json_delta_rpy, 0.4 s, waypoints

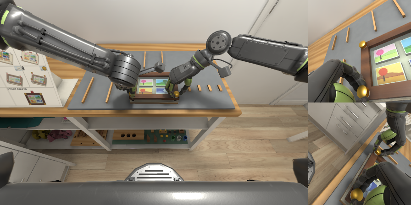R 422 -100 74, -1 -1 -100, -13 99 -1, 18, tips 15 32 124, 24 63 125, 6 65 125, -10 42 57, -22 41 52. L 422 95 74, -1 1 -100, -93 -37 1, 18, tips 16 -31 123, 24 -64 125, 6 -63 125, -9 -41 57, -21 -41 52. Base. Head 0 54. Camera 95 -1 456, 59 0 -81, 0 -100 0

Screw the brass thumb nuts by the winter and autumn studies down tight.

{"right": {"position": {"x": -1.1, "y": 0.4, "z": -1.1}, "rotation": {"roll": -0.1, "pitch": -0.5, "yaw": -37.2}, "grip": 0.03, "thumb": {"thumb_x": 2.2, "thumb_y": 18.6, "thumb_z": -6.0}, "index": {"index_x": -1.7, "index_y": -8.9, "index_z": -2.4}, "middle": {"middle_x": -0.3, "middle_y": -9.8, "middle_z": -3.4}, "ring": {"ring_x": 0.0, "ring_y": 0.6, "ring_z": -0.7}, "little": {"little_x": 0.5, "little_y": -0.2, "little_z": 0.4}}, "left": {"position": {"x": 0.0, "y": 0.5, "z": -0.2}, "rotation": {"roll": -0.3, "pitch": 0.1, "yaw": -36.9}, "grip": 0.03, "thumb": {"thumb_x": 1.7, "thumb_y": -18.0, "thumb_z": -6.1}, "index": {"index_x": -1.4, "index_y": 10.3, "index_z": -3.1}, "middle": {"middle_x": 0.1, "middle_y": 8.1, "middle_z": -3.3}, "ring": {"ring_x": -0.6, "ring_y": -2.6, "ring_z": -1.5}, "little": {"little_x": 0.3, "little_y": -0.1, "little_z": 0.0}}, "base": {"forward": 0.1, "left": -0.1, "turn_left": 0.0}, "head": {"pan": 0.1, "tilt": 0.0}}
